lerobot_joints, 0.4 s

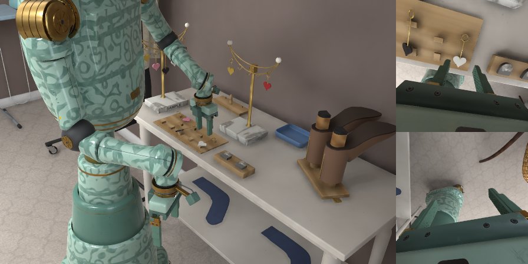R joints 7 -2 11 94 136 122 127, 371 -295 99, 0 0 -100, 0 -100 0, 110. L joints 4 44 -41 109 59 -97 -48, 287 285 85, 4 8 -100, 86 -51 -1, 49. Torso joints 483. Base. Camera 723 -1097 881, -28 83 -49, 94 33 2
{"right_j1.pos": 6.9, "right_j2.pos": -1.6, "right_j3.pos": 11.5, "right_j4.pos": 93.7, "right_j5.pos": 135.6, "right_j6.pos": 121.6, "right_j7.pos": 126.5, "right_grip.pos": 100, "left_j1.pos": 4.0, "left_j2.pos": 44.3, "left_j3.pos": -41.0, "left_j4.pos": 108.6, "left_j5.pos": 58.6, "left_j6.pos": -97.3, "left_j7.pos": -47.7, "left_grip.pos": 45, "t1.pos": 482.9, "forward.pos": 0.0, "left.pos": 0.0, "turn_left.pos": 0.0}

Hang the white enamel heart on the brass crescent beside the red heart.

{"right_j1.pos": 6.9, "right_j2.pos": -1.6, "right_j3.pos": 11.5, "right_j4.pos": 93.7, "right_j5.pos": 135.6, "right_j6.pos": 121.6, "right_j7.pos": 126.5, "right_grip.pos": 100, "left_j1.pos": 3.7, "left_j2.pos": 44.5, "left_j3.pos": -40.6, "left_j4.pos": 105.2, "left_j5.pos": 61.4, "left_j6.pos": -92.0, "left_j7.pos": -52.9, "left_grip.pos": 45, "t1.pos": 482.9, "forward.pos": 0.0, "left.pos": 0.2, "turn_left.pos": 0.0}
